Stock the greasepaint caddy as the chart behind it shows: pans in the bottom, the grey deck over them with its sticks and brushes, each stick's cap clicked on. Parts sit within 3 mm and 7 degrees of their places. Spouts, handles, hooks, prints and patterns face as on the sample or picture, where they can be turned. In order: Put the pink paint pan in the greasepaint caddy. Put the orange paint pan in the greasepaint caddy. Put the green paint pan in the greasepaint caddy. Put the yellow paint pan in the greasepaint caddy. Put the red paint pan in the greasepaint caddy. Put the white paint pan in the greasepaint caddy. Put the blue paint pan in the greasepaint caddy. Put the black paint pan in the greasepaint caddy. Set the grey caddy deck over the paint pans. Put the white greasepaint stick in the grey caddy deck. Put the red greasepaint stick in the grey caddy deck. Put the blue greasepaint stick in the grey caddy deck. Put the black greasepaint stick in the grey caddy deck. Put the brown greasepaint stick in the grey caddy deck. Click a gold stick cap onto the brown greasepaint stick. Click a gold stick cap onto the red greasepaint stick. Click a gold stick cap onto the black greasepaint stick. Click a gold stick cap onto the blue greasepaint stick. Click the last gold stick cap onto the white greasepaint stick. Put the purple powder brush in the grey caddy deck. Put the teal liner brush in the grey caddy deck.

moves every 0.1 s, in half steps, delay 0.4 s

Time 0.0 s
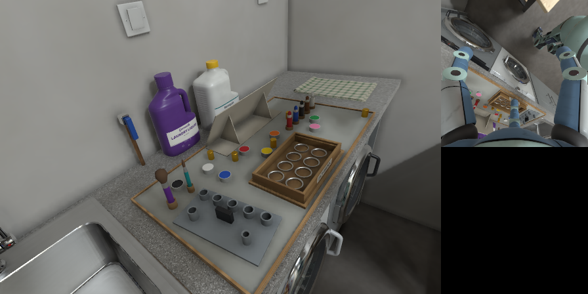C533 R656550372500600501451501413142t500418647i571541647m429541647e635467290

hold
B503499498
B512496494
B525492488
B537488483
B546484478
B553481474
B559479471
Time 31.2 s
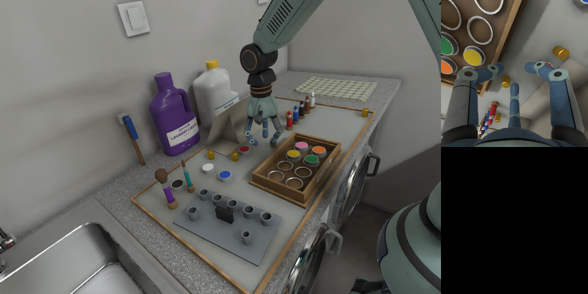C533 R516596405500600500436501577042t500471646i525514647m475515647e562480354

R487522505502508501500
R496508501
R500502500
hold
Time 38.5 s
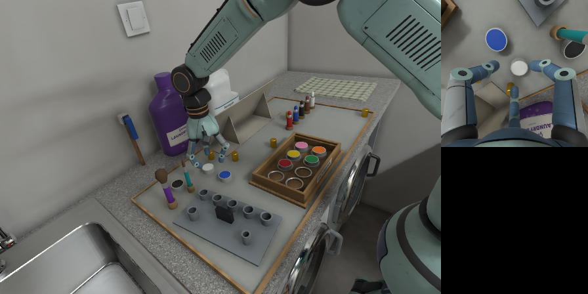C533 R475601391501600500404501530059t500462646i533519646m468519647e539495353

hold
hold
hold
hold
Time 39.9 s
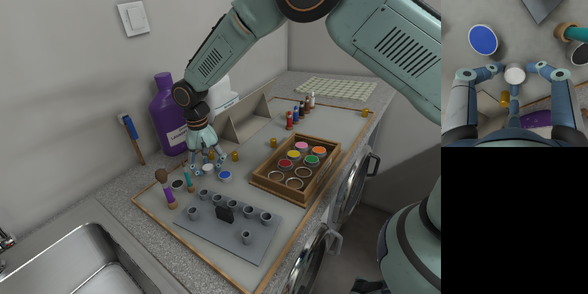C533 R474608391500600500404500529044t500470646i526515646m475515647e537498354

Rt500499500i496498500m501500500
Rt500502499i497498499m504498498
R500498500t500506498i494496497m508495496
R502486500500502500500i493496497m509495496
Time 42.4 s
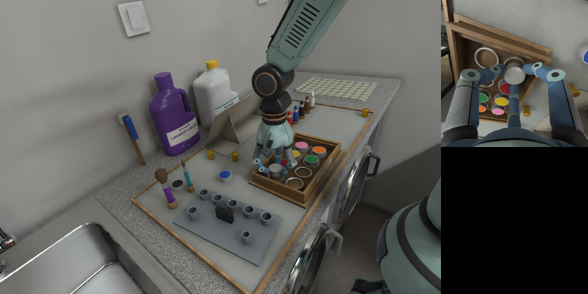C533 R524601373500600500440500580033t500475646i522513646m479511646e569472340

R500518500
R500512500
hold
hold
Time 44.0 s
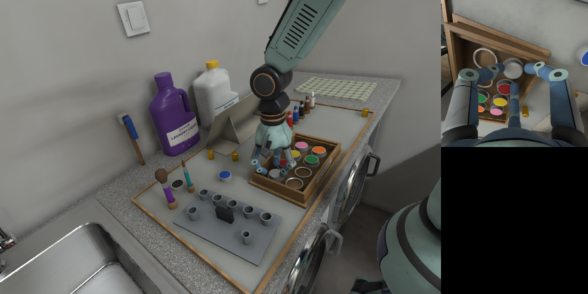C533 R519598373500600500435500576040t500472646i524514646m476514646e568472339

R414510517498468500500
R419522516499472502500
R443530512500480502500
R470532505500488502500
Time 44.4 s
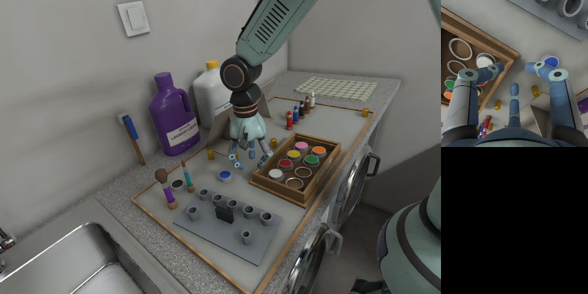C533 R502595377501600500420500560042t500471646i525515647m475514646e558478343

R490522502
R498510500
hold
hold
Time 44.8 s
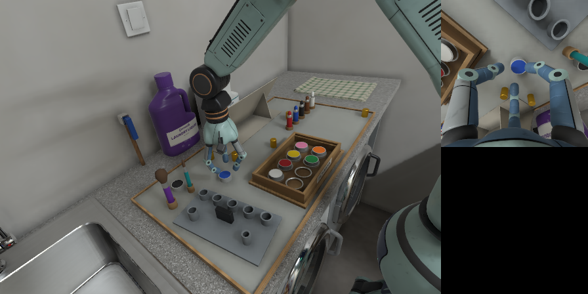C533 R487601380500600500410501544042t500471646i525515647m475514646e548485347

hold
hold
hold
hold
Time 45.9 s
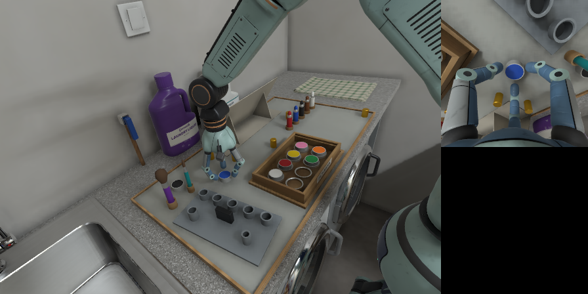C533 R487606380500600500410500544046t500468646i527515647m473516646e546487348

R500502500t500505500i495497500m504498500
hold
R500502500t500505500i495497500m504498500
Rt500505500i495497500m504498500
Rt500505500i495497500m504498500
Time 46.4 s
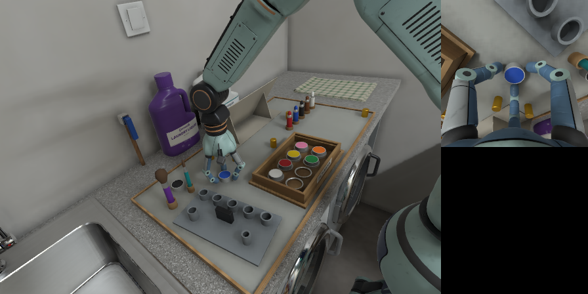C533 R487608380500600500410500544045t500469646i526515647m473515646e545488348

R502498500t500499500i499500499m504498500
R502486500500498500500t500503499i495497498m503498499
R508470500500496500500t500507497i491494495m507495496
R530454497500492500500
R556448494500488500500i492495497m507496497
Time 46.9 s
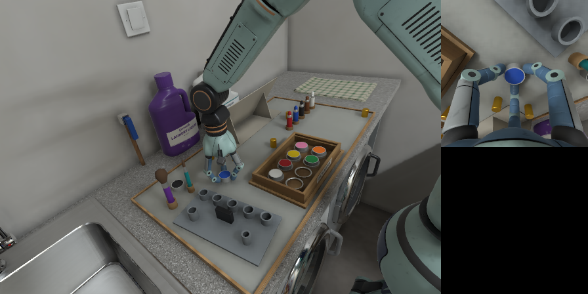C533 R487608380500600500410500544035t500475647i521513648m478513647e545488348

R582454492500482500500
R600468489500478498500
R610480487500474498500t500508497i491494496m509495497
R612490487500474498500i489493495m510495496
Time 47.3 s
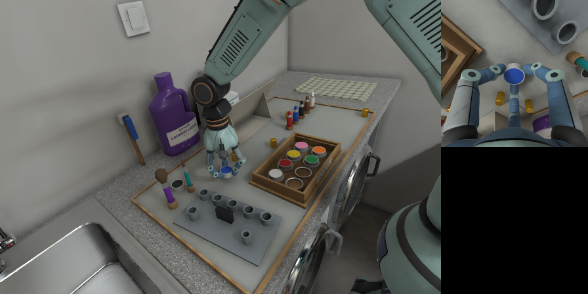C533 R493599379499600500408500539033t500475647i520512646m478512646e552482345

R610496487500474500500t500509497m510494496
R608502487500474498500
R606510488500478498500
R592520489500482498500i489492495
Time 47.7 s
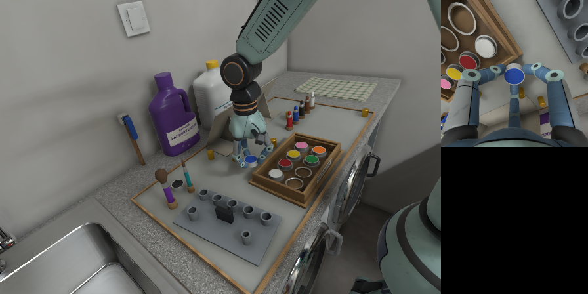C533 R513594377499600500403499523033t500475646i521512647m478512646e568472340

R564530492500488498500
R532534496500494498500
R512524499t500507497i491494496m508495496
R502510501t500506498i493495497m507496498
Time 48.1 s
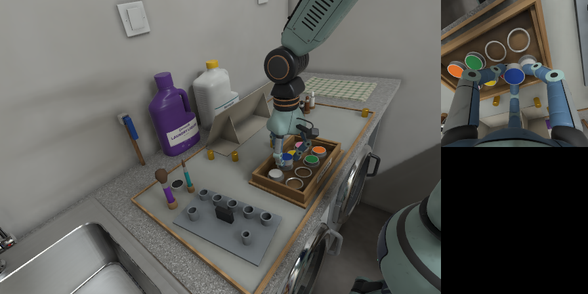C533 R536596374499600500400499506033t500475646i520512647m479512646e579468335

hold
hold
Ri493494497m507496497
hold
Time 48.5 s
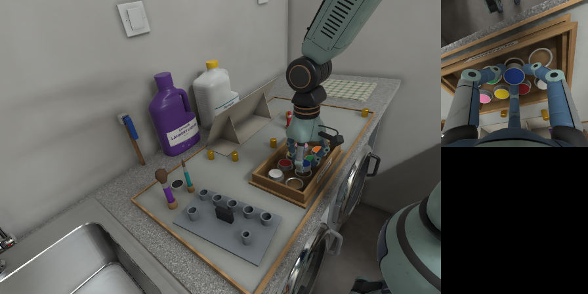C533 R543601374500600500400500502033t500475646i521512647m479512646e578468337

R500500498
R500506498
R500514498
R500518498
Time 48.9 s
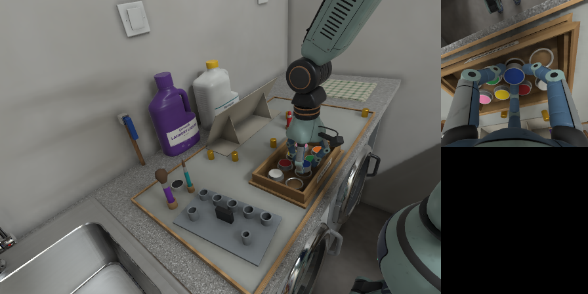C533 R543602374500600500400500502033t500475647i521512647m478512646e578468337

R500516498
hold
R500502500
hold
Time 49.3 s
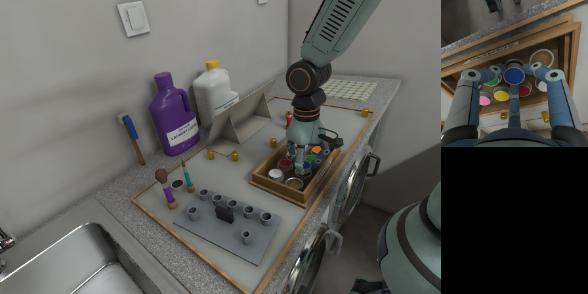C533 R543604373500600500400500502033t500475647i521512647m479512646e576469338

hold
R500502500t500503499i496497499m503498499
R500502500500500498500t500501500i499500500m500500501
Rt500498500i502501500m498501500
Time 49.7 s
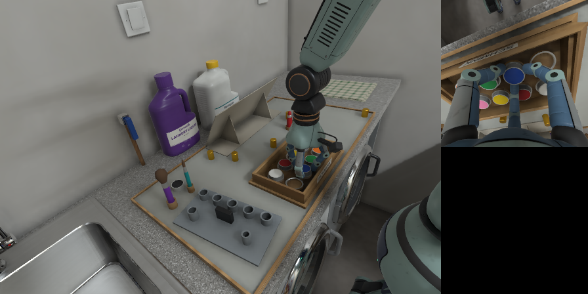C533 R543605373500600500400500502033t500475647i521511647m479512646e576469339

R500498500498500499500t500496500i503502500m496502500
R500486500497500497500
R498470500t500499500m499501500
R486448495500506498500i502501499m499500500
R471432491498514499500
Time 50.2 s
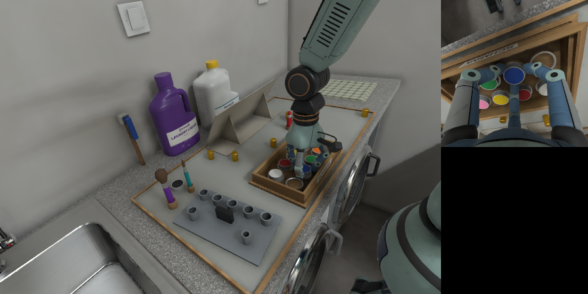C533 R543605373501600499400501502038t500472647i523513647m477513646e575470339

R449430486497518497500i501501500
R427436481499522496500
R410450477499526496500
R403460477500528498500m500501500
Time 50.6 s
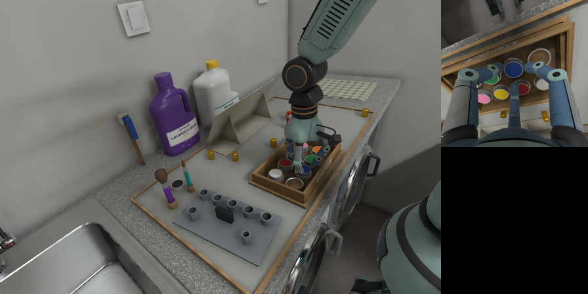C533 R540595372503600498400503507042t500471647i525514646m475514646e580467333

R398468480500530498500
R397476484500532498500
R396482489500534498500
R395484493500536498500
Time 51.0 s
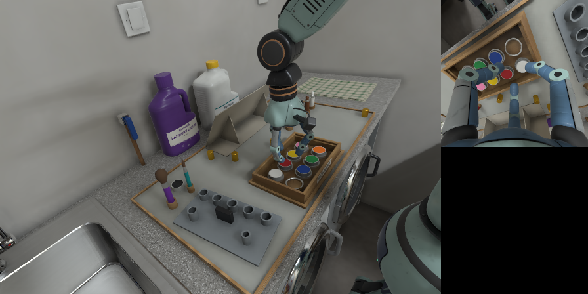C533 R522583367505600497403506525042t500471647i526515647m475514646e577468332

R393488500500538498500
R395492508500536498500
R395494516501534498500
R394494522501534498500
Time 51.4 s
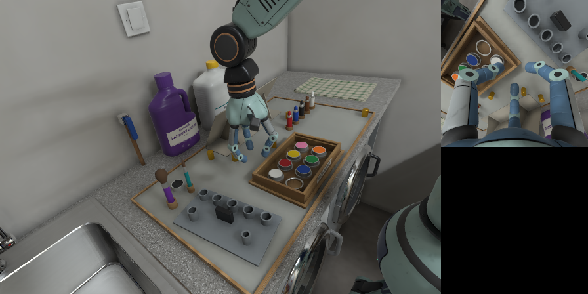C533 R500578364507600495413508549042t500471647i526515647m475515646e564473336

R395496526501534498500
R398500529501532498500
R408506529501528498500
R424516527501524498500
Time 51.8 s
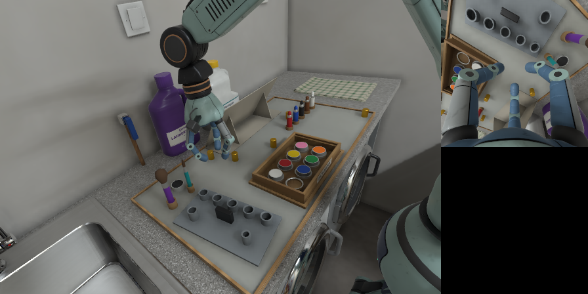C533 R480576367508600494427510567042t500471647i526515647m475515646e547483340

R443542520501522498500
R460570514500522498500
R478586510500520498500
R489588507502518500500
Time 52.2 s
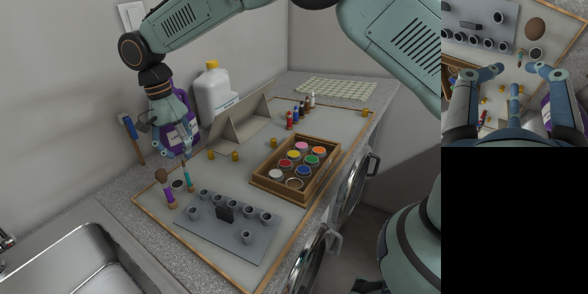C533 R459577372510599492444512582042t500471647i526515647m475515646e531500346

R495570503502512500500
R498552500502508500500
R500528500
hold
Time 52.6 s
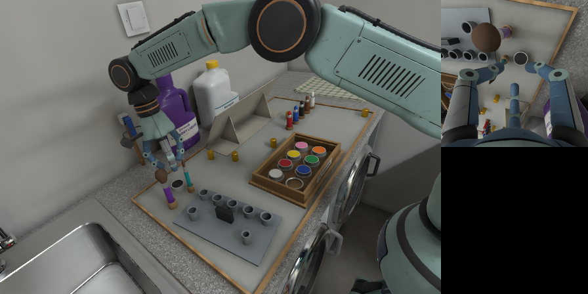C533 R452595375511599491460513591042t500471647i526515647m475515646e523513349

R500502500
R500500500
hold
hold
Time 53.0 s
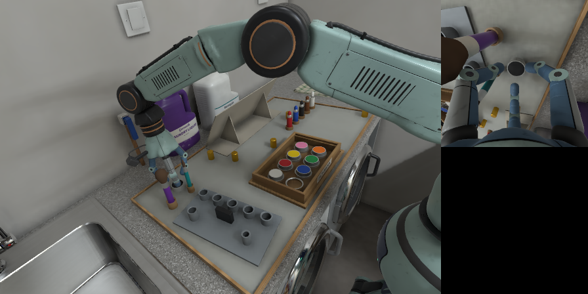C533 R451602375511599491463512592042t500471647i526515647m475515646e522516349

R500510500t500497500i502501500m498501501
R500520502
R500526502i501501500m498501500
R498524500
R500516500
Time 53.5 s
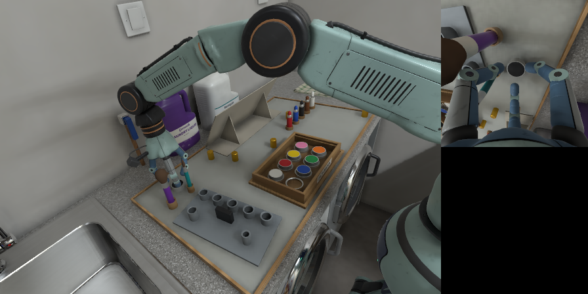C533 R451603375511599491463512592043t500471647i526515647m475515646e522516349

hold
hold
Rt500506500i495497500m504497500
R500502500502500501500
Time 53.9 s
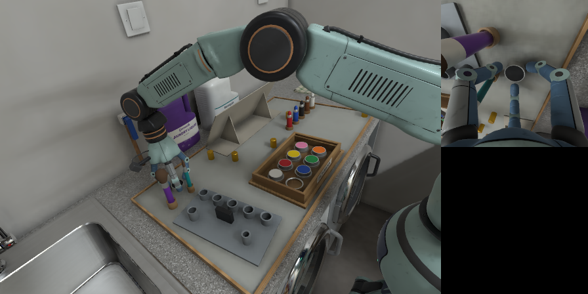C533 R451607376511599491463512592047t500468647i527516647m473516647e521518350

Rt500506500i495497500m504497500
R500502498504500501500t500506500i495497500m504498500
Rt500506500i497499500m504498500
R500498500502500500500t500502499i498499499m501500500
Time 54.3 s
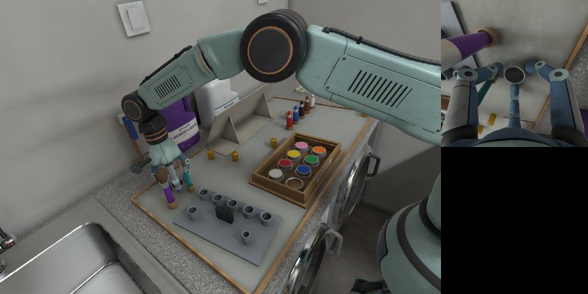C533 R451608376510599492463511592038t500473647i524514647m476514647e521518350

R500488500502498500500t500504498i494496497m505497498
R500470500504494501500t500508496i490493495m509494496
R502444500502486501500t500510496i487492494m512493494
R504424499500480502500i488492495m511493495
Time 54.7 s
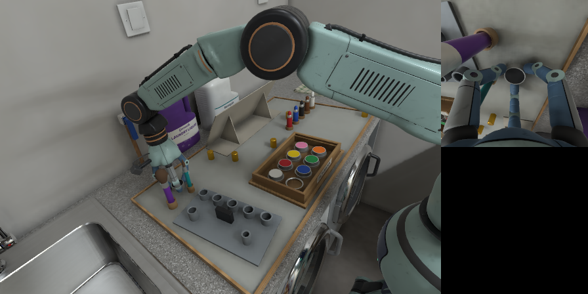C533 R451608376510599494463509592035t500476648i523514648m477513647e521517349

R504410499500472502500
R508402498500466500500
R512406497500466500500
R518414498500466500500
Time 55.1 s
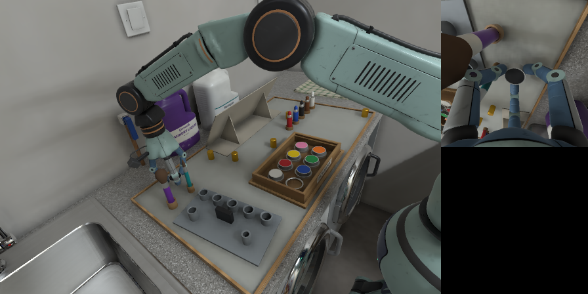C533 R452597376509600496454507589033t500477647i521513647m479513646e524511347

R530428497500466500500
R542442494500466500500
R555468490500466500500
R565490490500466500500
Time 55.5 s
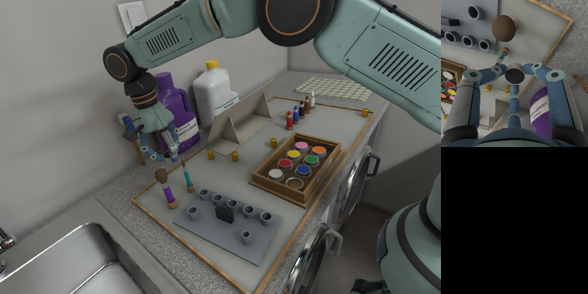C533 R455575375509600500431506572033t500476647i521513647m478512646e529502345

R572500490500464500500
R573502488500464498500
R571502488500464498500
R569504489500464498500
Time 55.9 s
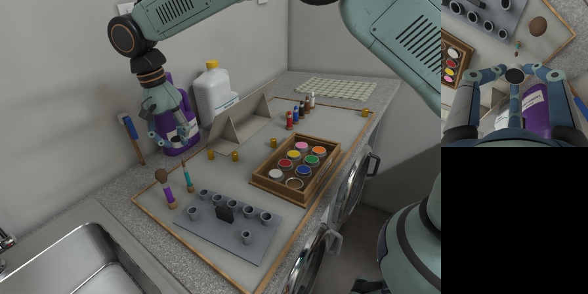C533 R465569373508600502416506555033t500476647i521513647m478512646e540489342

R571506488500464498500
R569506489500464498500
R569506489500464498500
R569510489501464498500
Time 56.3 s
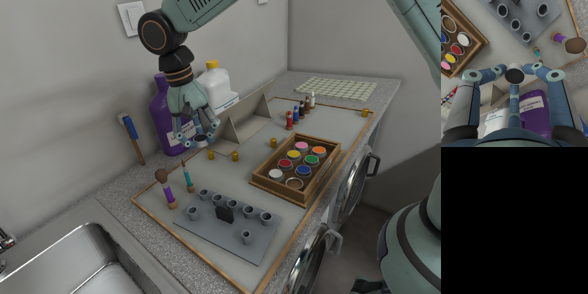C533 R483570371507600504404506526033t500476647i521513647m478512646e553479338

R571512488501464498500
R571514488500464498500
R571516488499464496500
R574522490501464496500
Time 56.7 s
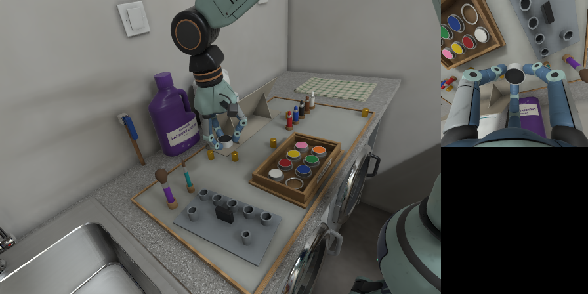C533 R498572369507600507400507499033t500476647i521513647m478512646e565472334

R574528490501466498500
R575534487501464496500
R575546487501464496500
R571560488501466496500
